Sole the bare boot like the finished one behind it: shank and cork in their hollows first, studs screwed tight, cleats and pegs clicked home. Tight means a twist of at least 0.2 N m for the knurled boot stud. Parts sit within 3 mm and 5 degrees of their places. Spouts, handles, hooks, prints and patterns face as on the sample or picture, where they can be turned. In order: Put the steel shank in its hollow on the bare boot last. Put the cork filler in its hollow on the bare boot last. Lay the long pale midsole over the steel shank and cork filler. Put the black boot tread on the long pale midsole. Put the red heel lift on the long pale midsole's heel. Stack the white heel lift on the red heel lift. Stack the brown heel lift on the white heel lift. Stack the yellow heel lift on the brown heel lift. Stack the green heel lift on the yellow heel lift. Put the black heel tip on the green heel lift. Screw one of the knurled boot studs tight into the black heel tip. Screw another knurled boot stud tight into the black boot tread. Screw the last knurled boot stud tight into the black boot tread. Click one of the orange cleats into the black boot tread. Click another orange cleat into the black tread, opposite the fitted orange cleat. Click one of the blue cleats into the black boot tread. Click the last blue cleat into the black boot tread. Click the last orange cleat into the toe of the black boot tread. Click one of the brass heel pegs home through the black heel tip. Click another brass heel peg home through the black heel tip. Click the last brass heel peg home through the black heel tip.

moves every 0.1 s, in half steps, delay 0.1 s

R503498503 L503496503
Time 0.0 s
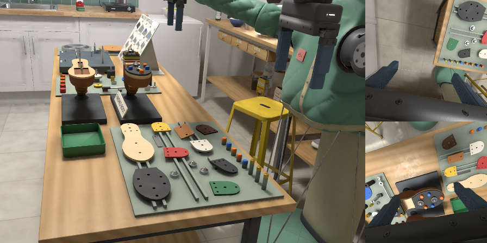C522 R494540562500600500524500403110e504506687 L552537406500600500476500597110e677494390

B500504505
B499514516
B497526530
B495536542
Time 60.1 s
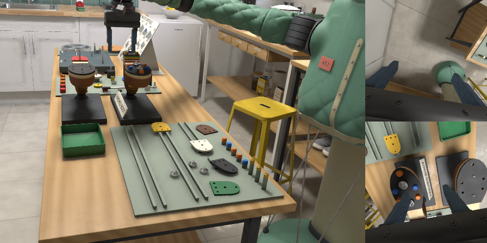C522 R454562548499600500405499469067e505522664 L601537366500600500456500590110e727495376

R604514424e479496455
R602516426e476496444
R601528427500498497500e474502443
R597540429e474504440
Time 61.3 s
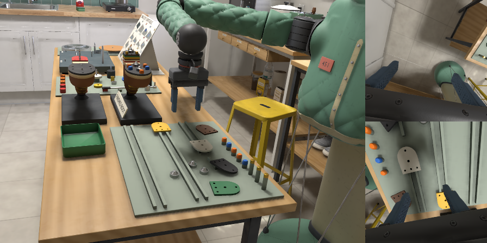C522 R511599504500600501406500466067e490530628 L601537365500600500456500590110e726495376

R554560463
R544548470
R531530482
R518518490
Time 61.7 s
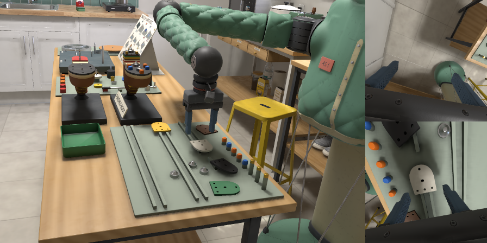C522 R520609498500600501406500466067e489535619 L601537366500600500456500590110e726494376

R508506497
R503500500
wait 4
R499498504
hold
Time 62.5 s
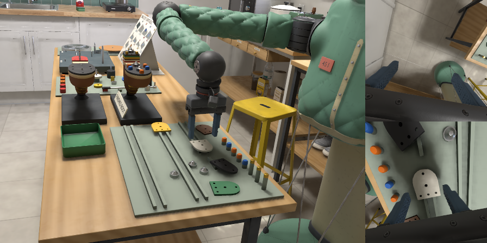C522 R521611496500600500406500466067e488536617 L601537366500600500456500590110e726495376

hold
hold
R501506501
R501518501
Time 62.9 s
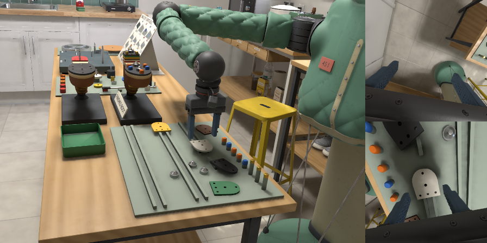C522 R521611497500600500406500466067e488537617 L601537366500600500456500590110e726495376

R501526501e498512487
R500524503
R500520503
R501516501
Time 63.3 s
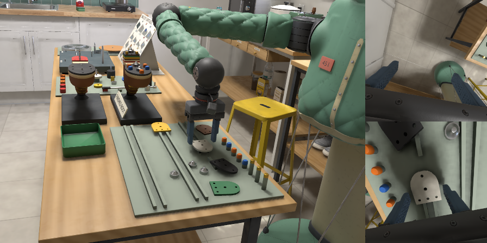C522 R521617497500600500406500466067e488539616 L601537366500600500456500590110e726494376

R501508501
hold
hold
R501496501499500501483
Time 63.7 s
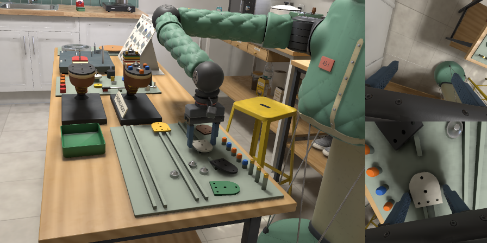C522 R521618496500600500406500466067e488540616 L601537366500600500456500590110e726494376

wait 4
R500498503500500500492
hold
hold
R500484503
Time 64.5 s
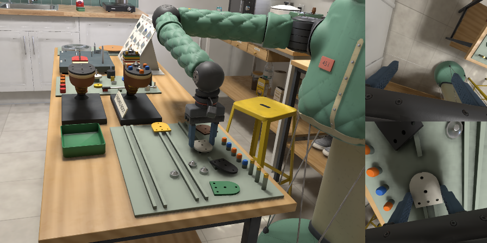C522 R521618496499600500406499466057e488540616 L601537366500600500456500590110e726494376

R500468503
R496454507499506499500
R486446515500514500500
R463436531500534500500
